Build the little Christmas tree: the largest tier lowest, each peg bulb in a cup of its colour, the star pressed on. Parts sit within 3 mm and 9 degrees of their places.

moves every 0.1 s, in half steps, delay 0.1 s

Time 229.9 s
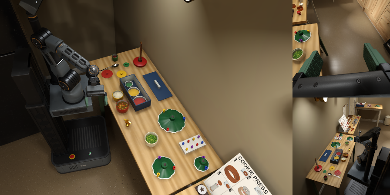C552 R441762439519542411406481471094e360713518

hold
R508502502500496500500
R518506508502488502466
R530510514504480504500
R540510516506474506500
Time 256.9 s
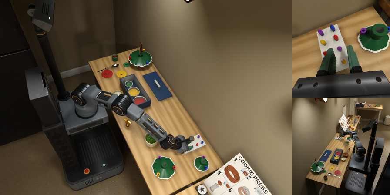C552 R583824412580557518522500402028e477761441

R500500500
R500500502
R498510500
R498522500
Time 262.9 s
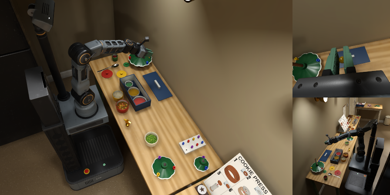C552 R519762554582551526535492407013e419709485

R486520609499498506500
R486522607497498504500
R488526606497500504500
R490526606499500504500
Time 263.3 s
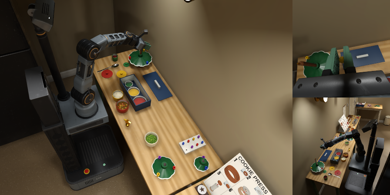C552 R516767577580555526536492407013e427712498

R490528606499500504500
R489532604499500504500
R489534604501502504500
R488536606504504503500
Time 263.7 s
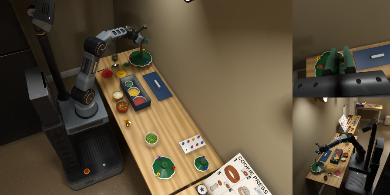C552 R514773599578558525536492407013e433720514

R489536604504504501500
R489540602506502501500
R491546592508502501500
R491556578508502501500
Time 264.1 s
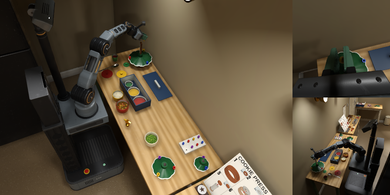C552 R511781620577558525533496406013e437734531

R493570558506502499500
R495584540506500499500
R498592520
R499594506
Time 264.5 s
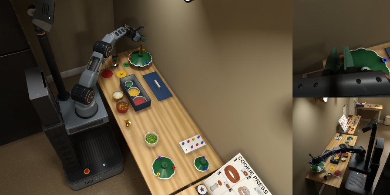C552 R510796632578557526532500405013e439749542

R500586500
R498568498
R498538498
hold
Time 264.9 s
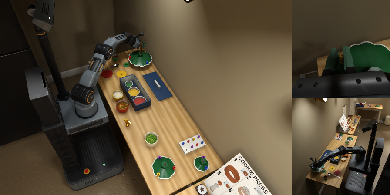C552 R510813632578557527532500405013e440756545

hold
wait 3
R502498500
hold
hold
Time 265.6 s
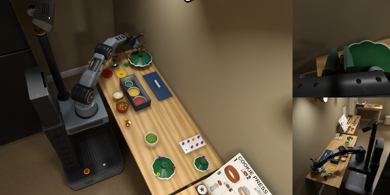C552 R510813632578557527532500405013e440757545

R500500498
hold
hold
R502500502
R506502503
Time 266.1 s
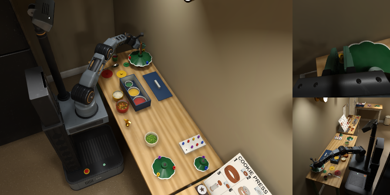C552 R510813632578557527532500405013e440757545

R509502506
R511502506
R509504506
R509504506
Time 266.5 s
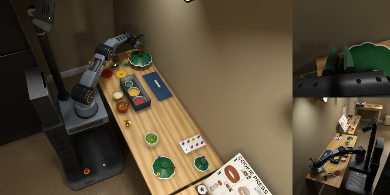C552 R511813633578557526532500405013e441759546

R509504506
R505506505
R502510502
R500510500
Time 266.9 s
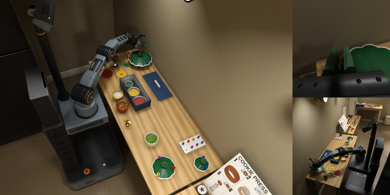C552 R513814634578557526532500405013e442762546

R500512500
R500514500
R500512500
R500508500
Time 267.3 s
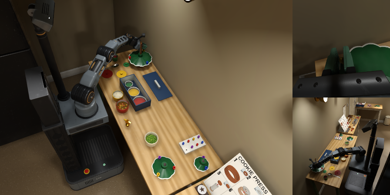C552 R513817634578557526532500405013e442763547

hold
hold
R500502500500500500515
hold
hold
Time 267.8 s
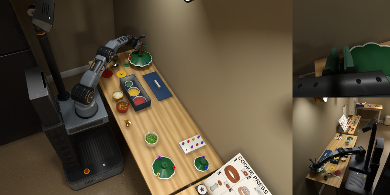C552 R513818634578557527532500405013e442764547

hold
hold
hold
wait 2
R500478500
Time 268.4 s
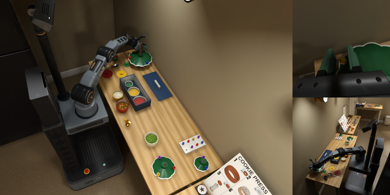C552 R513818634578557527532500405028e442764547

R500456500
R500430500
R502418500
R502404498
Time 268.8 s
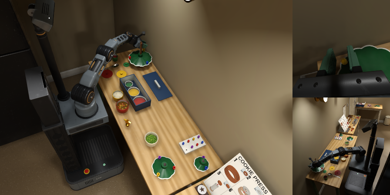C552 R513810634578557527532500405028e442760546

R501402494498500500500
R504406480496500501500
R509422465494498501500
R517440442492496500500
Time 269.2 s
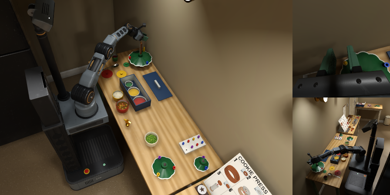C552 R513790633578558526532499405028e441752543

R521458422488496500500
R522472404488494500500
R522480396490494500500
R522484392492494500500
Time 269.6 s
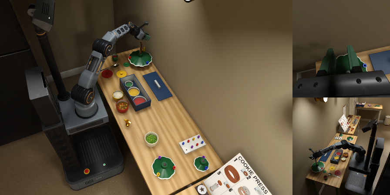C552 R517781618577559524536492407028e440736532

R524486393494494501500
R524488395496496499500
R524490395496496499500
R526492395498496500500
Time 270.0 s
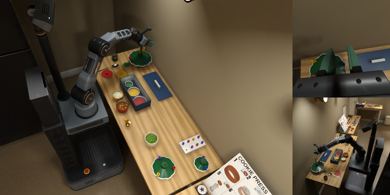C552 R522778595576560525540488409028e438723516

R528492395
R528494395500498498500
R528496395
R532498396502500498500
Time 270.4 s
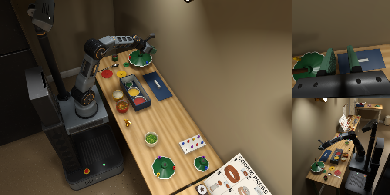C552 R527776574576559527542487410028e435716503

R534498396504502499500
R535500399503502496500
R537502399503502496500
R542506398502502498500
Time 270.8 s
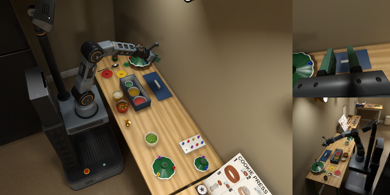C552 R534776552577557528542488410028e433712493

R543508400504502499500
R545510403504504499500
R547510403503504496500
R549512403503504496500
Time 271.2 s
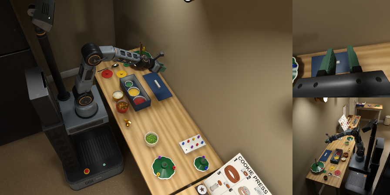C552 R543777531578555528540490409028e434712487

R551512404
R552514406504502499500
R554516408504502499500
R554516410505502497500
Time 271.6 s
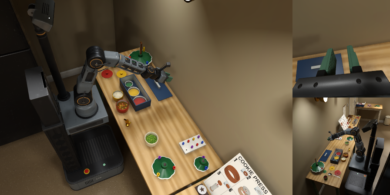C552 R553780512580554528538491408028e440713483

R550516416503502496500
R542514430503502496500
R533512445
R518506469
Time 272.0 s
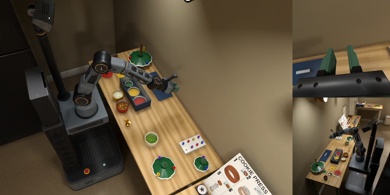C552 R563784494581551529537493407028e449717479

R507502487
hold
hold
B500500502
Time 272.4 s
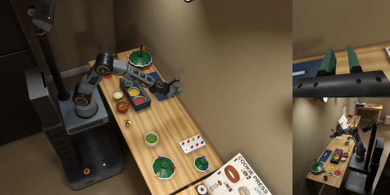C552 R566785490581551529537493407028e451718477

B500500509
B499500519
R500500502 B498500531
R499500504 B497500540
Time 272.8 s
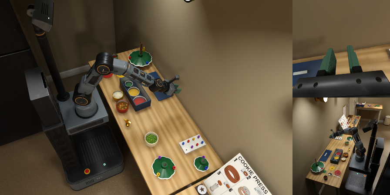C552 R565785496580551531540493409028e451718478

B497500549
B496500557
R499498502 B496500564
B495500571
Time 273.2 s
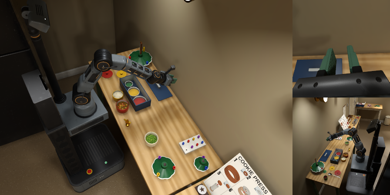C552 R558785519575551543553493415028e448718485

B495500576
B495500580
R500500500 B495500583
B495499586
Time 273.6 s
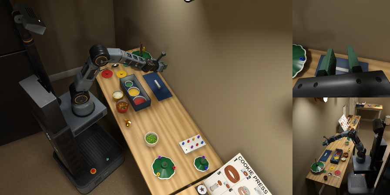C552 R542784552564551558570493429028e443718494

R499500502 B495499586
B495499585
B494499583
B494500579
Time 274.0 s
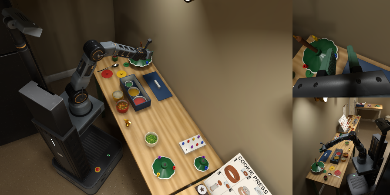C552 R516785584548551572585493448028e434718503

B495500575
R502500499 B496500568
B496500561
B497500553
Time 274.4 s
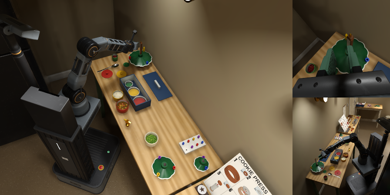C552 R489785605532551580594493467028e425718509

B497500544
R502500499 B498500535
B498500526
B499500515
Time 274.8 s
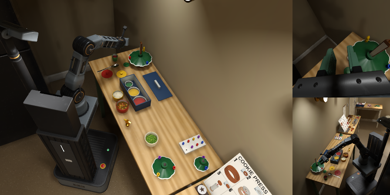C552 R471784614522551583597493479028e418718512

R504502498 B498500504
R504500498 B492500490
B482500474
R501498497 B470501457
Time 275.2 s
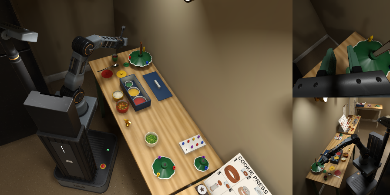C552 R471785613521551583598493479028e417718511

R502498495 B459502445
R503500496 B451503435
B446503430
R502498499 B444504426
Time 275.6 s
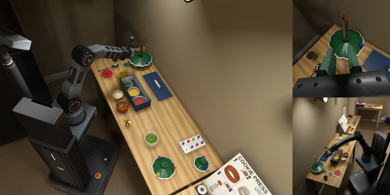C552 R490785580535551579593493463028e420718492

B444504427
B447503430
B453503440
B461502449
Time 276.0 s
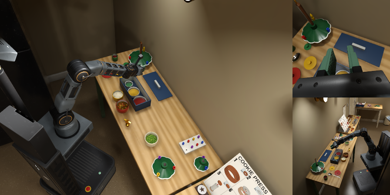C552 R506784536550551570583493445028e419718463

B471501462
R499502504 B482501480
R498502506
R499502504
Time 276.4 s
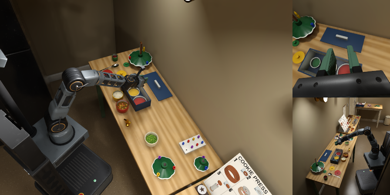C552 R509784514557551565578493437028e416718447

hold
hold
hold
hold
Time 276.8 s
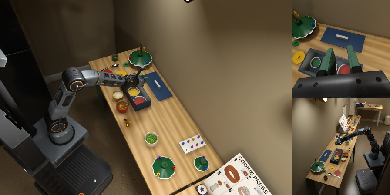C552 R509785515557551565578493437028e416718447

hold
B504500494
B513500482
B525499464
R504502501 B536498447
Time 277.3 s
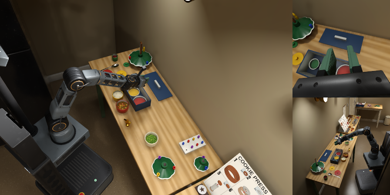C552 R513784514558551563576493435028e417718448

R504502498 B543497435
B549497428
R503502499 B552496425
B553496424
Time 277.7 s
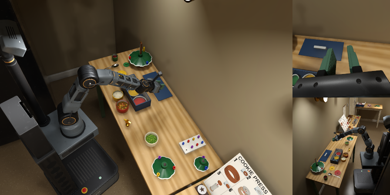C552 R541785500569551552563493423028e433718453

R501500498 B552496426
B547496435
B539497445
B529498460
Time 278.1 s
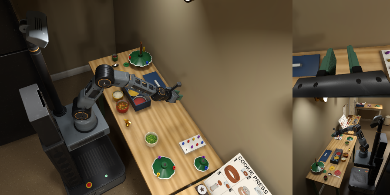C552 R569785478578551536546493411028e454718455

R498498501 B518499477
R497498503 B508499491
R497498503
hold
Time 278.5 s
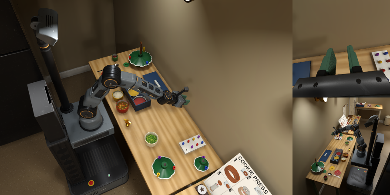C552 R576785472580551532540493409028e462718455

hold
hold
hold
R510514482500500502500 B500500500
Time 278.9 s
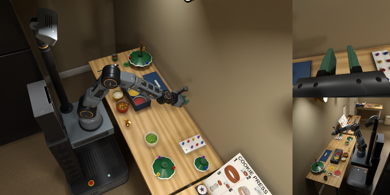C552 R576785472580551532540493409028e462718455

R523530462501500504500
R536546442503500507500
R540552431502500509500
R542558423502500511500
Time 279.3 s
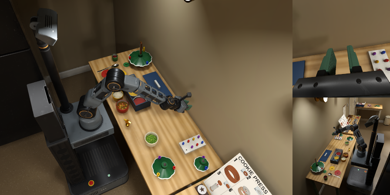C552 R581791464578553532541495409028e467722452

R541562419502500511500
R541564417502500509500
R541562417500500508500
R539562417498500508500
